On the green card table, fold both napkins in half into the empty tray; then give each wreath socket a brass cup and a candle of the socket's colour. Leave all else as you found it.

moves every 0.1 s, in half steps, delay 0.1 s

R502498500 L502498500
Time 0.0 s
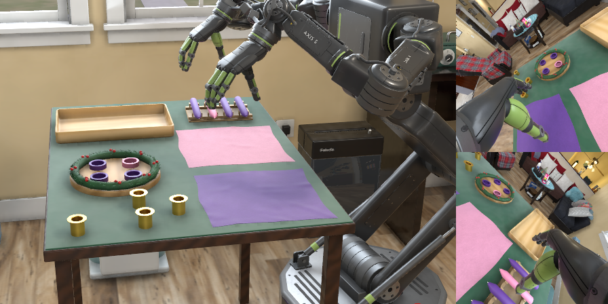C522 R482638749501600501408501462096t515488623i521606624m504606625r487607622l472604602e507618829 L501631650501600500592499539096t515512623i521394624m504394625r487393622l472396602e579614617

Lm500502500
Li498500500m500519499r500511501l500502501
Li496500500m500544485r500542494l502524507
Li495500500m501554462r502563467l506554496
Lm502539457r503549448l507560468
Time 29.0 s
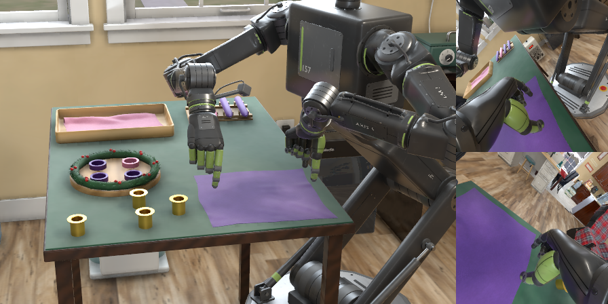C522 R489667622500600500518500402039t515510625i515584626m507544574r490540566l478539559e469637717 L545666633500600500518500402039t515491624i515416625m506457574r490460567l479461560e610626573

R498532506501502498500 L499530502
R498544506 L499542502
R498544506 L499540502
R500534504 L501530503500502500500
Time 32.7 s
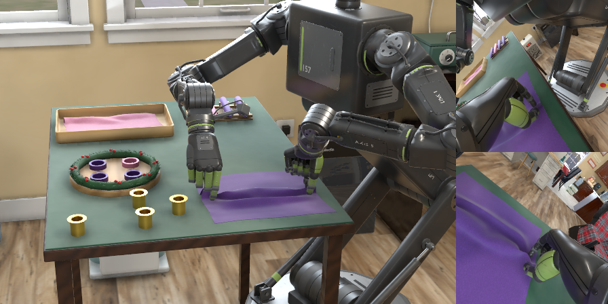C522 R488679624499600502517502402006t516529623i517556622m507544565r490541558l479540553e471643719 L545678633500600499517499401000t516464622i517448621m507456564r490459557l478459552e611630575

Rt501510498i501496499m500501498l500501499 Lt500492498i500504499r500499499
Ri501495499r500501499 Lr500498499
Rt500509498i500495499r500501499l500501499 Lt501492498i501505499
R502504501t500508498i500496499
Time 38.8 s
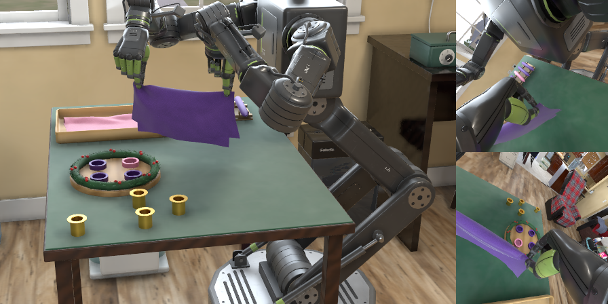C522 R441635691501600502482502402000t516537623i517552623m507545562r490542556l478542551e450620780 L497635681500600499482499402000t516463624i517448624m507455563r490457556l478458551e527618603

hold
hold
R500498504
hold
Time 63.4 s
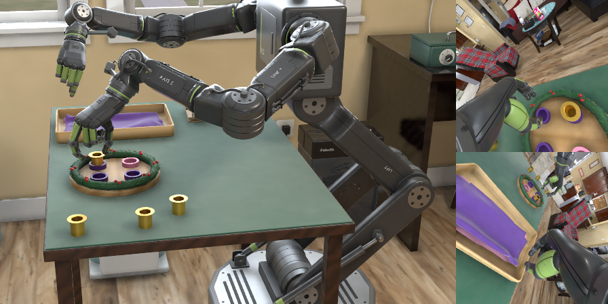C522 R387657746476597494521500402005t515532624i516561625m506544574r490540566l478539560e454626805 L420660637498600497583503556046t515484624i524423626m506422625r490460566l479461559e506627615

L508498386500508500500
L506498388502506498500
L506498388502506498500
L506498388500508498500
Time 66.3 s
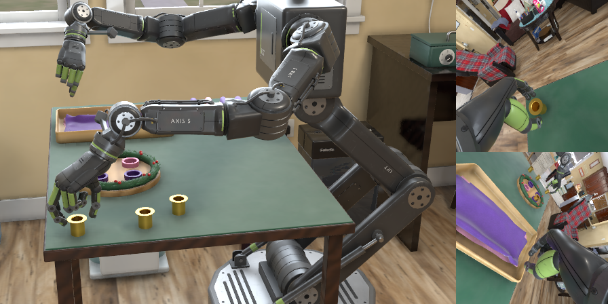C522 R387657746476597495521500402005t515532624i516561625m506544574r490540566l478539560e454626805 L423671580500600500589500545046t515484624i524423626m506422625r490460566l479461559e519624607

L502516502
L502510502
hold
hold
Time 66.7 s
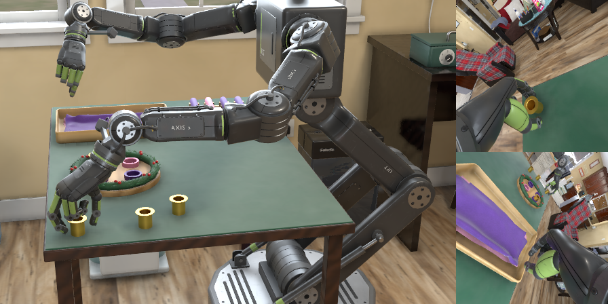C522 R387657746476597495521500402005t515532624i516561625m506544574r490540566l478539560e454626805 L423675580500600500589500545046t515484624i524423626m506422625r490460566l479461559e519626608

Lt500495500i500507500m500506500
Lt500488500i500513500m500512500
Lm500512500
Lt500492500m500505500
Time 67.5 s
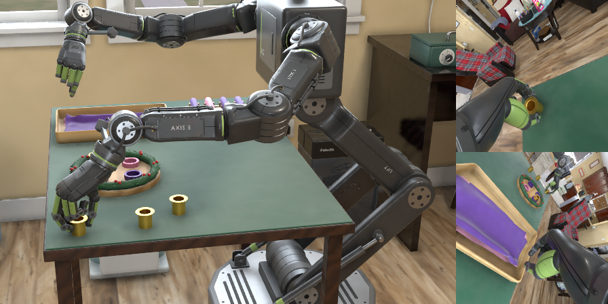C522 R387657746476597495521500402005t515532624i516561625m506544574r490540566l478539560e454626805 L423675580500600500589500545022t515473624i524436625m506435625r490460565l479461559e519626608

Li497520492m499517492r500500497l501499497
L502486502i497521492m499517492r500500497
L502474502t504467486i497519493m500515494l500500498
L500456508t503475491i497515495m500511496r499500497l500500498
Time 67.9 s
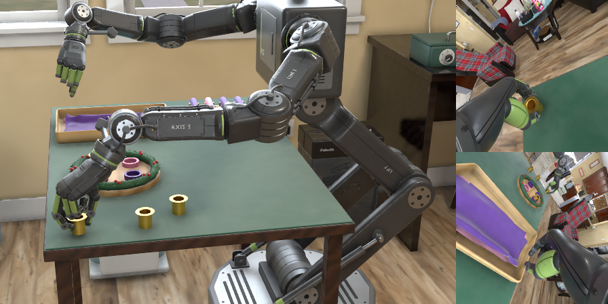C522 R387657746476597495521500402005t515532624i516561625m506544574r490540566l478539560e454626805 L423674580500600500589500545020t515471623i525436625m506436624r491460561l479460555e519625608

L501446518500502500500t502483495i498511497m500508498l500500498
L501444538498504500500t502485496m499507498r500499497l500499498
L500450558496508502500t502486496i498510497l500499498
L501464582494516504500t502486496m499506497r500499498
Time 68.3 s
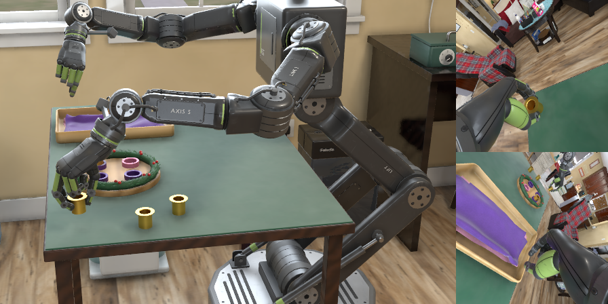C522 R387657746476597495521500402005t515532624i516561625m506544574r490540566l478539560e454626805 L422663586500600499590501543021t515472624i524436625m506436625r490459558l479460553e520622606

L503480598494522504500t501488497i499508498m500505498r500499499l500499499e514498494
L500492606492524504500t501484495i499510497m500506497e508502498
L500496608492526506500t502478493i498513496m500509497r499499499e502504500
L502498610492528506500t502477493r499499499
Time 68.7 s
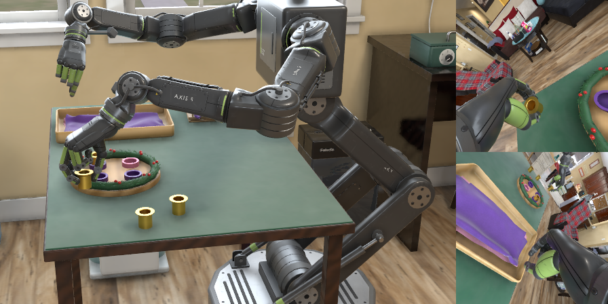C522 R387657746476597495521500402005t515532624i516561625m506544574r490540566l478539560e454626805 L422660603496600494595505530021t515473624i524436625m506436625r490458557l478459551e523622605

L502496606492528506500t503475492i498515495m500511496
L501502598492526504500r500499499
L501510586494520504500t502478493i498514496m500509496
L502514564496514504500t502482495i498512497m499508497
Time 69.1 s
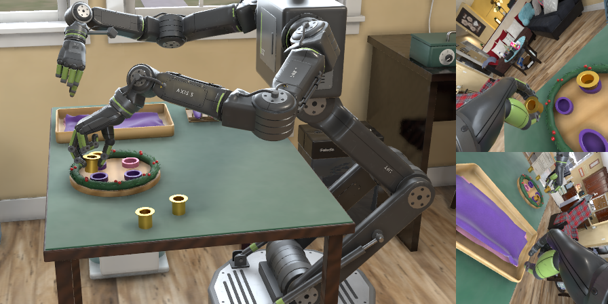C522 R387657746476597495521500402005t515532624i516561625m506544574r490540566l478539560e454626805 L422660626491599488599510510020t515472624i525436625m506437625r490458556l478458551e521624606

L503516542498510502500t502484496i498510497m499507498
L501514526t501487497i498509497m500505498
L502510512t501490498i498507498m500504499
L502504504t501492498i499506498m500502499
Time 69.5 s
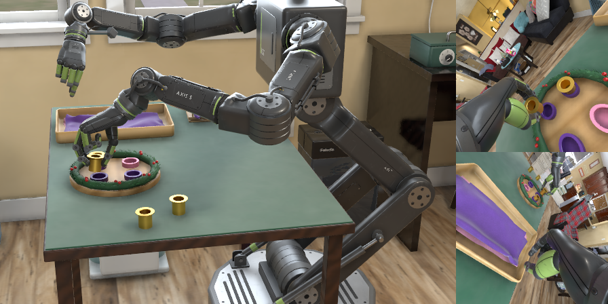C522 R387657746476597495521500402005t515532624i516561625m506544574r490540566l478539560e454626805 L422664636488598487599512502021t515473624i524437626m506437625r490457556l478458551e520627608

Lt501492498
Li499505499
Lt501488497i499507498m500504498
Lt502483495i498510497m500506497
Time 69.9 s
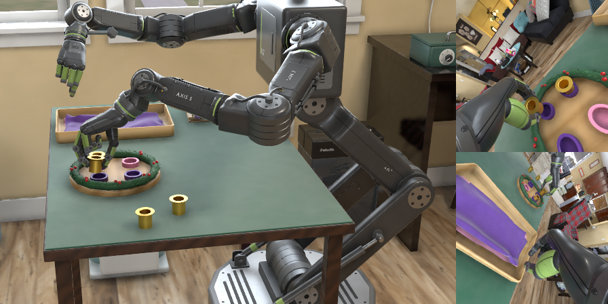C522 R387657746476597495521500402005t515532624i516561625m506544574r490540566l478539560e454626805 L422665636488598487599512502022t515473624i524436626m506436625r490457556l478458551e520627608

Lt502482495m500507497
Lt502482495i498511497
Lt502481494
L502498502
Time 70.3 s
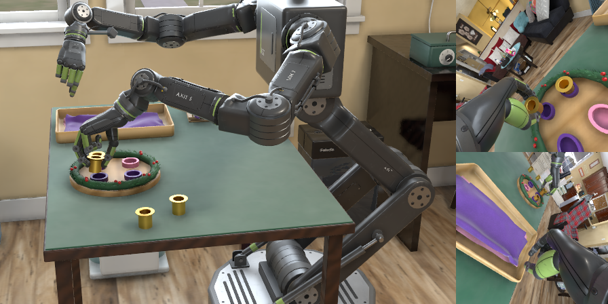C522 R387657746476597495521500402005t515532624i516561625m506544574r490540566l478539560e454626805 L422665636488598487599512502021t515473624i524436626m506437625r490457556l478458551e520627608

L506500506t502482495
L508504510
L508506508t502483496
L508508508t502485496i498510497m500506498
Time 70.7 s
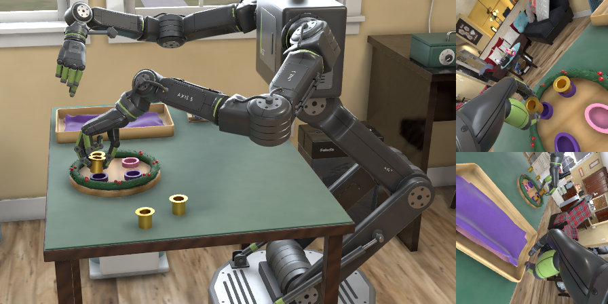C522 R387657746476597495521500402005t515532624i516561625m506544574r490540566l478539560e454626805 L423666637488598487599512502021t515472624i524436626m506437625r490457556l478458551e520628608

L506510506t502486496m500505498
L502510502t501487497i499509498m500504499
L500506500t501488497i499508497
L502502500t501489497
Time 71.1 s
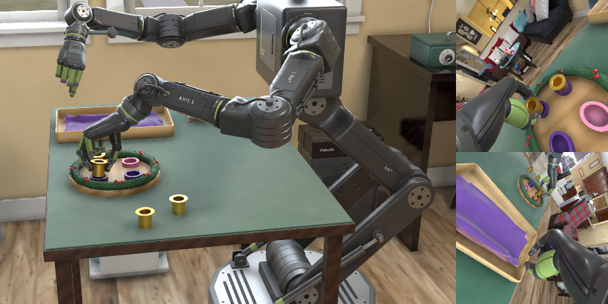C522 R387657746476597495521500402005t515532624i516561625m506544574r490540566l478539560e454626805 L423668638488598487599512502022t515473624i524436626m506436625r490457556l478458551e520629608

L502500502t501490498i499508498m500503499
L502500502t501489497m500504499
L504502504t502485496i498510497m500505498
L506502506t502486496i498509497
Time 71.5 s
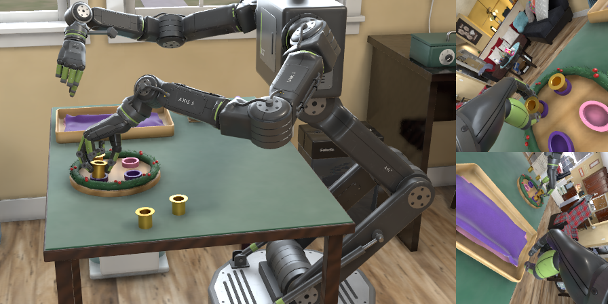C522 R387657746476597495521500402005t515532624i516561625m506544574r490540566l478539560e454626805 L423669638488598487599512502022t515473624i524436626m506436625r490457556l478458551e520629608

L506502506t502488497
L504500504i499508498m500504499
L502504502506500496500t502487496i498509497m499505498
L500504500510500492500t502486496
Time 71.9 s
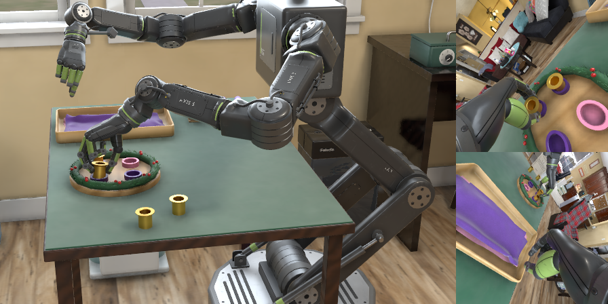C522 R387657746476597495521500402005t515532624i516561625m506544574r490540566l478539560e454626805 L424670639488599487599512502022t515473624i524436626m507436625r490457556l478458551e521630608

L500504498512500490500
L498502498512500492500t503483495i499512496m500507497
L498502498512500492500t503480494i499513496m500509497
L498500496512500492500t503479494i498514496
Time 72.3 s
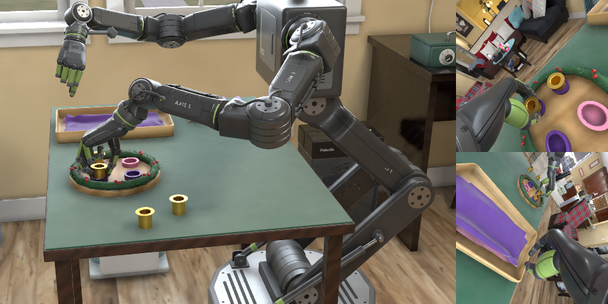C522 R387657746476597495521500402005t515532624i516561625m506544574r490540566l478539560e454626805 L424671638495600496600505503021t515472624i524436625m506436625r490457556l478458551e520629608

L500504498508500494500t503478493
L500506500t503481494i498512496m500507497
L502508500t502483495i498511497m500506498
L502508500t502485496i498509497m500505498
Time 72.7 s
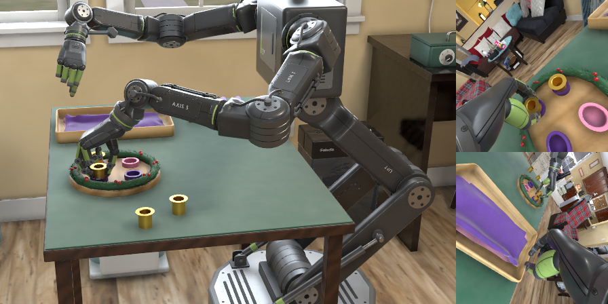C522 R387657746476597495521500402005t515532624i516561625m506544574r490540566l478539560e454626805 L423671638497600502600502503021t515473624i524437625m506437625r490457556l478458551e519629609

hold
Lm500504498
Lt503484496
Lt503482495i499510497m500505498
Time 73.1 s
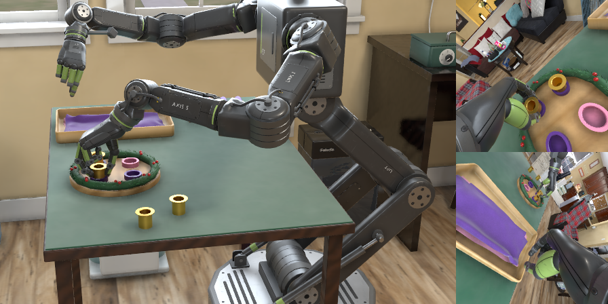C522 R387657746476597495521500402005t515532624i516561625m506544574r490540566l478539560e454626805 L423671638497600502600503503021t514473624i523437625m506437625r490457556l478458551e519629609

L502498500500500500500t503485496i499508498
Lt501495499i500503499m500502499
Lt500501500i500499500m500499500
Lt500503500i500497500m500497500
Lt500505500i499495500m500495500
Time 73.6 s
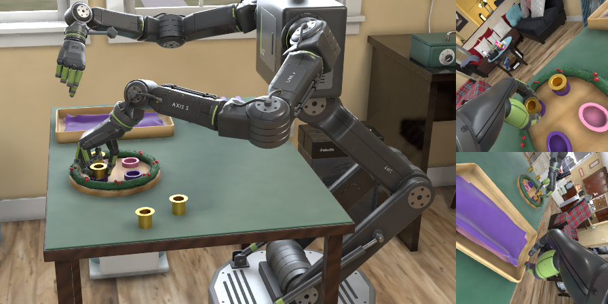C522 R387657746476597495521500402005t515532624i516561625m506544574r490540566l478539560e454626805 L423671638497600502600503503023t515474624i524436625m506436625r490457556l478458551e519629609

Lt500511500i500486500m500486500r500502504l500501502
Lt500509500i500489500m500484500r500501504l500502505
Lt500504500m500489500r500502507l500501504
Lm500499501
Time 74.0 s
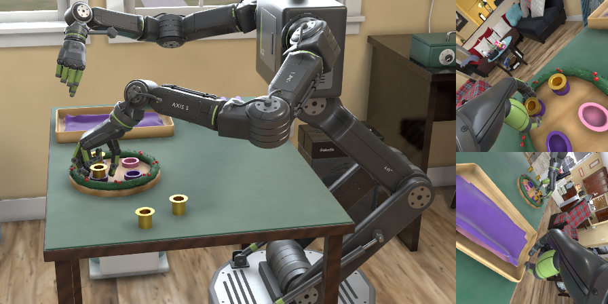C522 R387657746476597495521500402005t515532624i516561625m506544574r490540566l478539560e454626805 L423671638497600502600503503041t514482624i524426625m506426625r490459558l478459552e519629609

Lr500500503l501500502
Lr500500502
Lm500501500r500500502l500500502
L502492500r500500502l500500502
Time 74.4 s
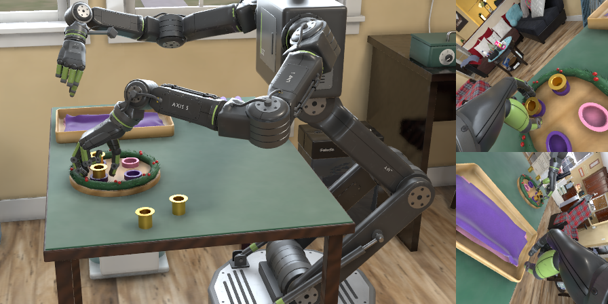C522 R387657746476597495521500402005t515532624i516561625m506544574r490540566l478539560e454626805 L423671638497600502600503503047t514484624i524423625m506422625r490459564l479460557e519629609

L504474498
L506456492
L515450479498500498500
L527454461l501501501
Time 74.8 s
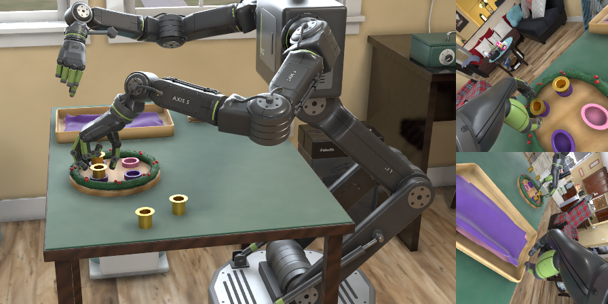C522 R387657746476597495521500402005t515532624i516561625m506544574r490540566l478539560e454626805 L424665637497600502600503503046t514484624i524423625m506422625r490459566l478460559e519627608

L542468439
L553484422500500498500
L559492410
L561496404498500498500
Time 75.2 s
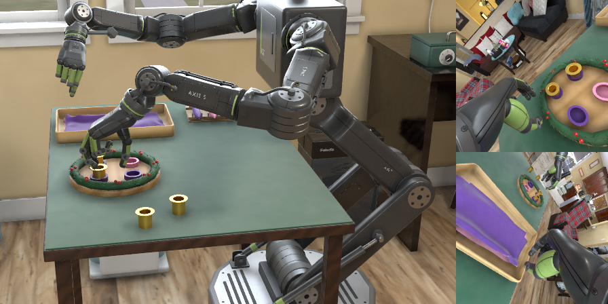C522 R387657746476597495521500402005t515532624i516561625m506544574r490540566l478539560e454626805 L433660622499600501600501503046t514484624i524423625m506422625r490460566l479461560e529622603

L563498402
L561500406
L555506418500500498500
L546512432
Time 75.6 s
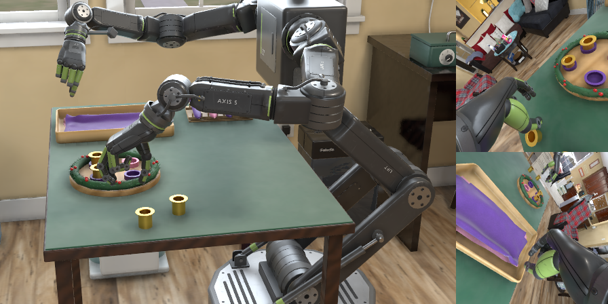C522 R387657746476597495521500402005t515532624i516561625m506544574r490540566l478539560e454626805 L447660601499600500600501503046t514484624i524423625m506422625r490460566l479461560e545616599

L532518453
L519522473
L510520488498500498500
L504514496
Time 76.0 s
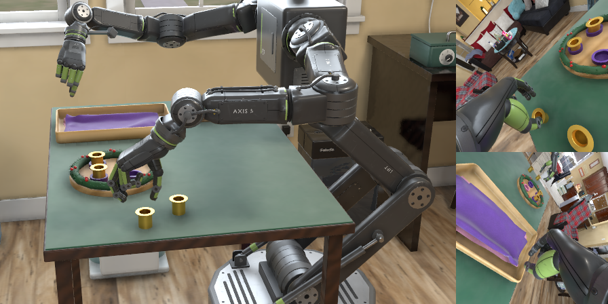C522 R387657746476597495521500402005t515532624i516561625m506544574r490540566l478539560e454626805 L452664592500600500600500503046t514484624i524423625m506422625r490460566l479461560e551614599

L502506502
L502500504
hold
hold
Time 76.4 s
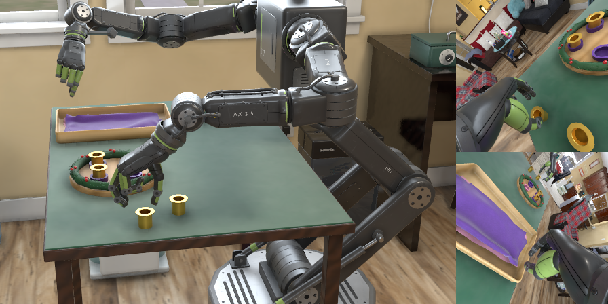C522 R387657746476597495521500402005t515532624i516561625m506544574r490540566l478539560e454626805 L453666591501600500600499503046t514484624i524423625m506422625r490460566l479461560e551614599

hold
L506500498
L514504492
L518510491
L516518493
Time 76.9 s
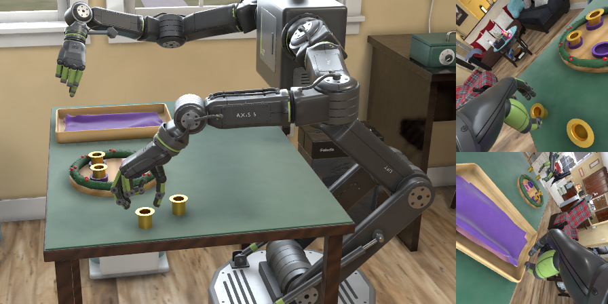C522 R387657746476597495521500402005t515532624i516561625m506544574r490540566l478539560e454626805 L455667590501600499600499503046t514484624i524423625m506422625r490460566l479461560e552613599

L510526496
L504528500
L502522502
L502512502
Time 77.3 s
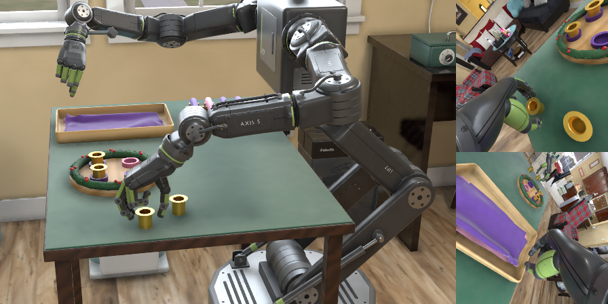C522 R387657746476597495521500402005t515532624i516561625m506544574r490540566l478539560e454626805 L456673589501600500600499503046t514484624i524423625m506422625r490460566l479461560e553613599

L502504502
hold
hold
Lt501494500i500506500m500506500
Lt501488500i500512500m500512500
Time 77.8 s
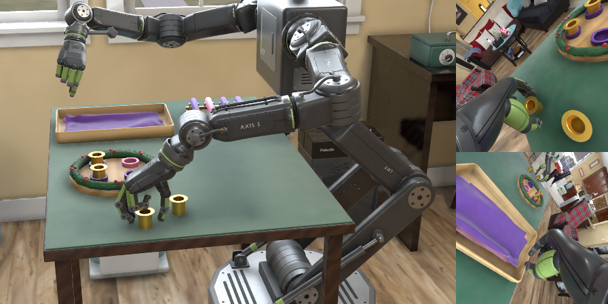C522 R387657746476597495521500402005t515532624i516561625m506544574r490540566l478539560e454626805 L456675589501600499600499503046t514484624i524423625m506423625r490460566l479461560e553614599

Lt500489500i500512500m500512500
Lt500497499i500502499m500502499
Lt501485496i499507498m500507497r500500498l500500498
Lt503470489i498514495m500514494r500500497l500500497
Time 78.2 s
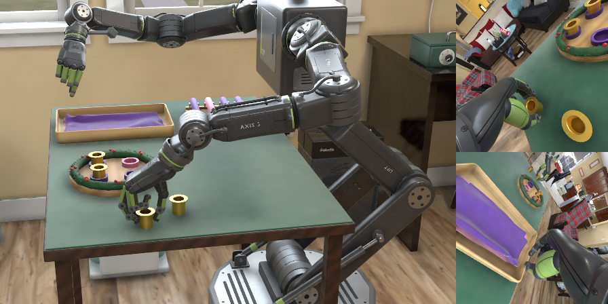C522 R387657746476597495521500402005t515532624i516561625m506544574r490540566l478539560e454626805 L456675589501600499600499503026t515474624i524433625m506433625r490460566l479461560e553614599

Lt504463484i497520494m499519492r500500497
L502488502i497520493r500500497l501499497
L500476502t504465484i497521493m499519492r500500497
L500458506t504466484i498520493m500518492r500500497l501499498
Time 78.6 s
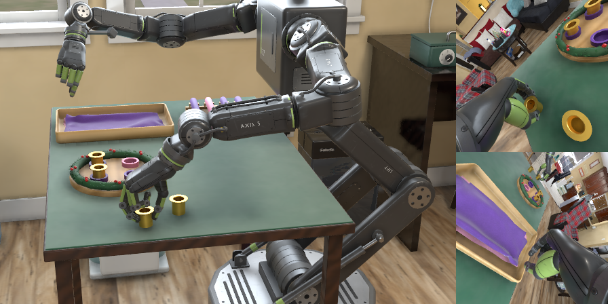C522 R387657746476597495521500402005t515532624i516561625m506544574r490540566l478539560e454626805 L456674589501600500600499503019t516469623i523434625m505435624r490460562l479461556e553614599

L497446516t503469486i498518493m501516493r500500497l500500498
L493442534498496502500t502473489i498516495m501514494l500500498
L486448552498492502500t501476491i497514495m500512495r500499497l500500498
L481464573496486504500t500479492i497512496m500511495l500499498
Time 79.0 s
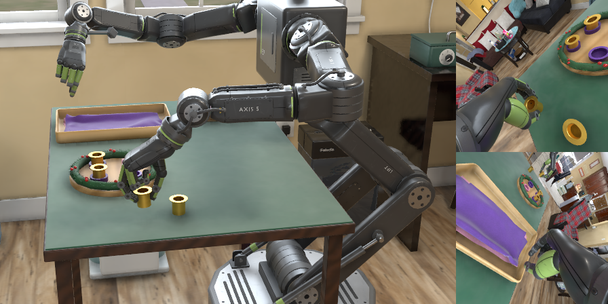C522 R387657746476597495521500402005t515532624i516561625m506544574r490540566l478539560e454626805 L455664592500600499600500504019t516470623i524435625m506435625r490460559l479460553e554612599

L477480591494480504500t500481494i498511497m500510496
L476490599492476506500t500482494r499499499l500499499e464518501
L474494601490472506500t500483495i498510497m500509497l500499499e444528504
L474496601490470506500r500499499
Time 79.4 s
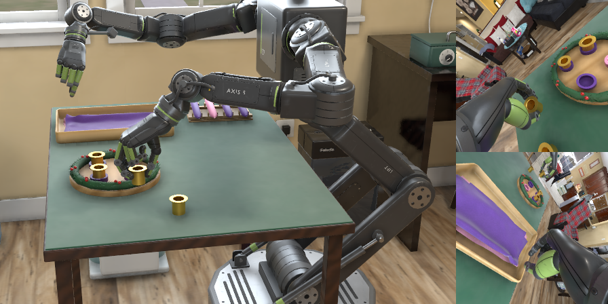C522 R387657746476597495521500402005t515532624i516561625m506544574r490540566l478539560e454626805 L450660613498600493598504520020t515470623i524435625m506435625r490458557l478459551e549614599

L474498599492470508500t501482494i498510497r500498499
L477504591492474508500t501480493i498511497m500510496
L481508579494480504500t501478492i498512496m500511495
L486512558496486502500t501476492i498513496m500512495
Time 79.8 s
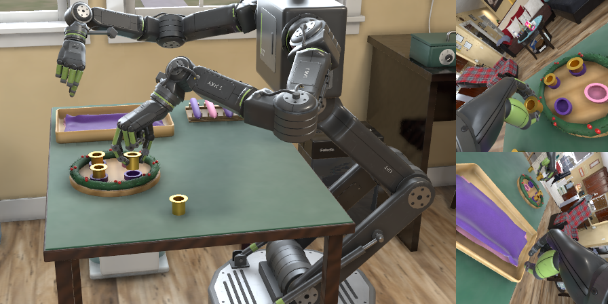C522 R387657746476597495521500402005t515532624i516561625m506544574r490540566l478539560e453626805 L444661633495599486591511539020t515470623i524435625m506435625r490457556l478458551e532624603

L493516538496492502500
L497516522t501476491
L500512512t501477492
Lt501479492i498512496m500511495
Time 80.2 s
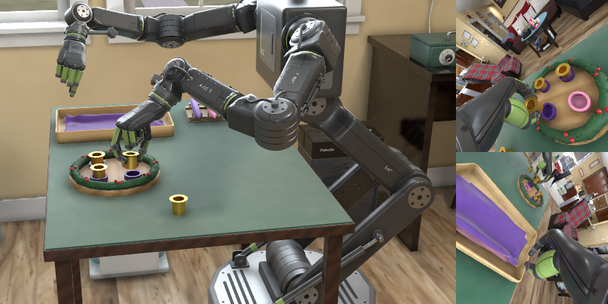C522 R387657746476597495521500402005t515532624i516561625m506544574r490540566l478539560e454626805 L442664640494598483589513544020t515470624i524435625m506435625r490457556l478458551e523630607

Lt501480493m500510496
Li498511496
Li498511497
hold
hold
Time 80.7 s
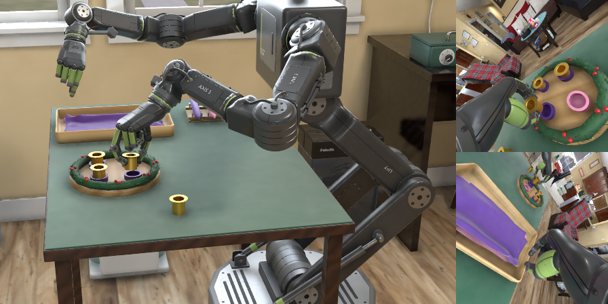C522 R387657746476597495521500402005t515532624i516561625m506544574r490540566l478539560e454626805 L442665640495598483589512544020t515470623i524435625m506435625r490457556l478458551e523630607

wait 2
L502498500t501481494
hold
Lt501482494m500509496
hold
Li498510497
L502498502t501480493i498511496m500510496
L502502508t501479493i498512496
